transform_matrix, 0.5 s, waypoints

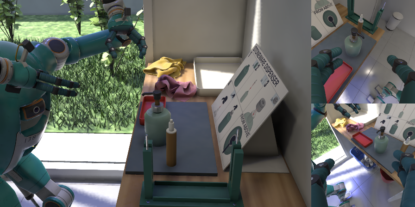R 355 -150 295, 32 82 -47, 91 -40 -8, 110, tips 0 -64 147, 12 63 148, -12 63 148. L 439 155 278, 48 -60 -64, -70 -70 13, 84, tips 0 54 146, 12 -47 147, -12 -47 147. Base. Camera 857 -875 651, -27 85 -45, 96 30 -2
right matrix: 0.249 0.914 0.321 0.355 0.403 -0.400 0.823 -0.150 0.880 -0.076 -0.468 0.295; gripper: 0.110; thumb: 0.000 -0.064 0.147; index: 0.012 0.063 0.148; middle: -0.012 0.063 0.148
left matrix: 0.528 -0.699 0.482 0.439 -0.382 -0.703 -0.601 0.155 0.759 0.133 -0.637 0.278; gripper: 0.084; thumb: 0.000 0.054 0.146; index: 0.012 -0.047 0.147; middle: -0.012 -0.047 0.147
base: 0.000 0.000 0.000

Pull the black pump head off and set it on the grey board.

right matrix: 0.201 0.940 0.276 0.394 0.402 -0.336 0.852 -0.094 0.893 -0.060 -0.446 0.257; gripper: 0.115; thumb: 0.000 -0.067 0.146; index: 0.012 0.066 0.147; middle: -0.012 0.066 0.147
left matrix: 0.666 -0.551 0.503 0.463 -0.331 -0.823 -0.462 0.136 0.669 0.141 -0.730 0.274; gripper: 0.053; thumb: 0.000 0.038 0.146; index: 0.012 -0.032 0.147; middle: -0.012 -0.032 0.147
